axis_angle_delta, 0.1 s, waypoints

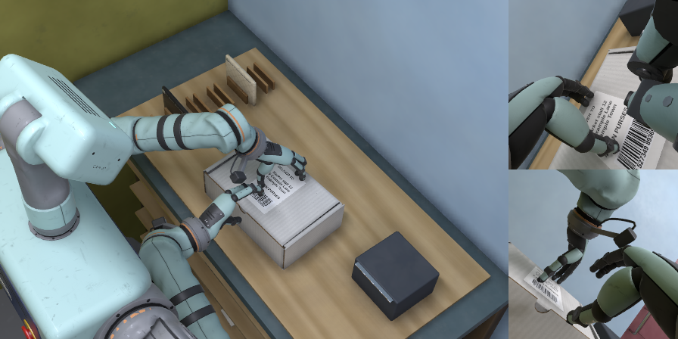R 366 53 140, 78 2 -62, 62 1 78, 62, tips 12 2 105, 18 77 106, 4 77 105. L 471 89 100, 2 -1 -100, -93 36 -2, 68, tips 12 -4 105, 18 -86 103, 3 -81 104. Base. Camera -113 -625 1334, 36 49 -79, 81 -58 1

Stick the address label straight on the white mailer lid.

right position: 0.7 -3.8 0.9; rotation: -0.28 -0.62 -0.74 0.8; gripper: 8.1; thumb: 0.0 -1.3 -0.1; index: 0.0 1.2 -0.1; middle: 0.0 1.2 0.0
left position: -0.1 0.0 -0.3; rotation: -0.69 -0.40 0.60 0.6; gripper: 8.1; thumb: 0.1 2.8 -0.8; index: -0.1 -0.2 0.1; middle: 0.0 -2.5 -0.6
base: 0.0 0.0 0.0
